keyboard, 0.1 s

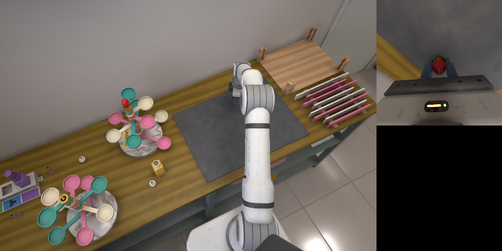R 191 1120 772, 0 100 0, -14 0 -99, 30. Base. Camera 1193, -4 87 48, 100 5 0

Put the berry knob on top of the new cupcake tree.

> a17 r10 s14 q4 x3
